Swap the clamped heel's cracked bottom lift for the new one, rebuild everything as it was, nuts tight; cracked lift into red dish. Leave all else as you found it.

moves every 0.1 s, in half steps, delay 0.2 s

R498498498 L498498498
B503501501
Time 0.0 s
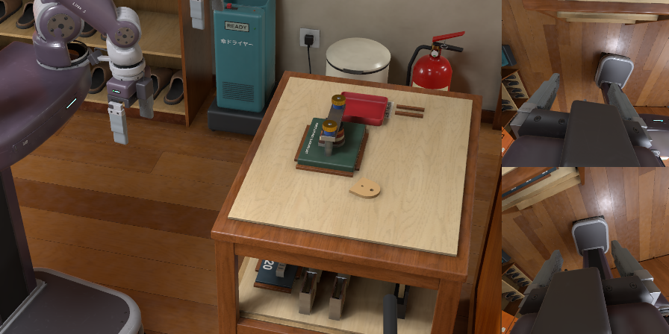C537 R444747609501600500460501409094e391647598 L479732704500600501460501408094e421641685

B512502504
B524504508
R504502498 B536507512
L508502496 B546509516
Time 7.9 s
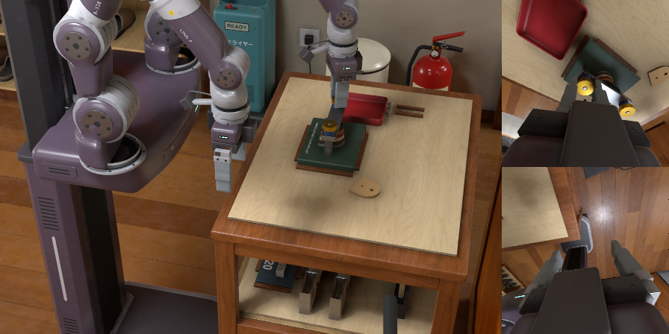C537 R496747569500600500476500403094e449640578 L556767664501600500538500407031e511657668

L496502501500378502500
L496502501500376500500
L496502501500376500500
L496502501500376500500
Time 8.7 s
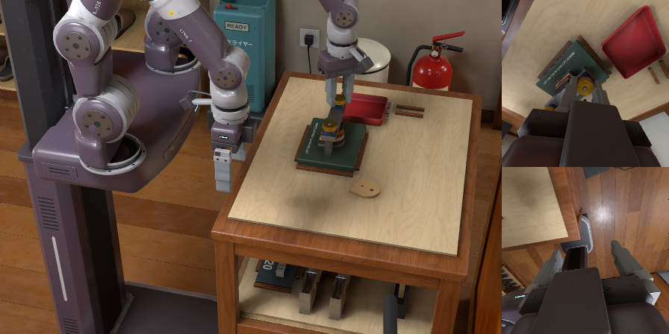C537 R496747569500600500476500403094e449640578 L556767664500600500582500557031e511657668

L496502501500430502510
L496502501500524502507
L498502500500596500500
L498498500498620500500
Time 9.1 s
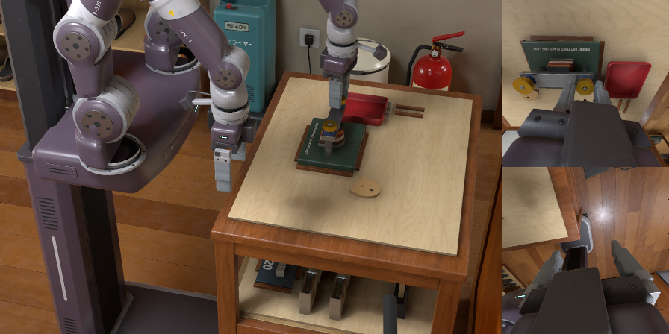C537 R496747569500600500476500403094e449640578 L556767665500600500552500586038e511657668

L498496500498622500500
L498496500500622500500
L498498500500624500500
L498498500500624500500
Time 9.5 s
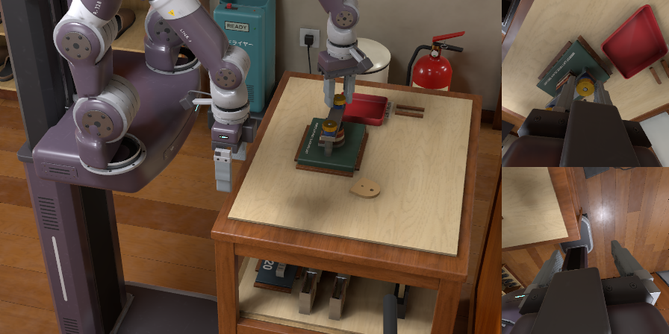C537 R496747569500600500476500403094e449640578 L556767664500600500599500514038e511657668

L498498502498622500500
L498498500498622500500
L498498500500622500500
Re500502500 L498498500500622500500e506494499
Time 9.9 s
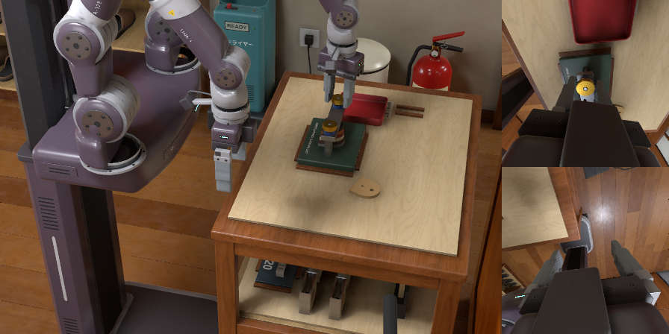C537 R496747569500600500476500403094e449640578 L556767665500600500572500431038e511657668

L498498500500622500500
L498500502498622500500
L498500502498622500500
L498498500500622498500
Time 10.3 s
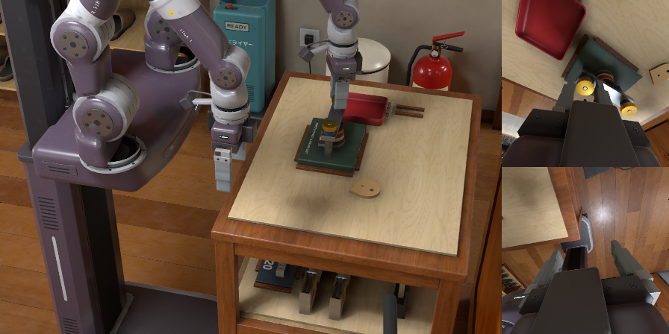C537 R496747569500600500476500403094e448640578 L556767664500600500491500400038e512657668

L498496500500622498500
L496498499500624500500
L498498500500622500500
L498498500500624500500
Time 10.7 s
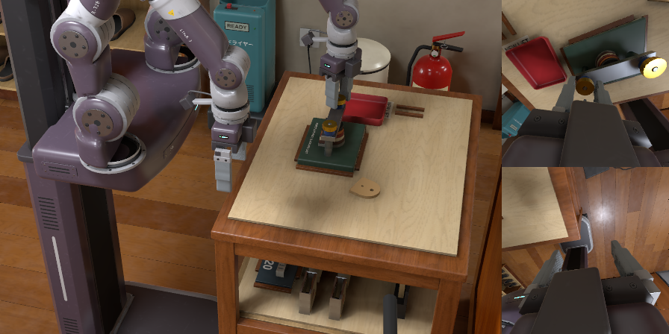C537 R496747569500600500476500403094e448640578 L556767664500600500417500445038e511657668

L498498500498622500500
L498498502498622500500
L498498502500622498500
L498498500500624498500
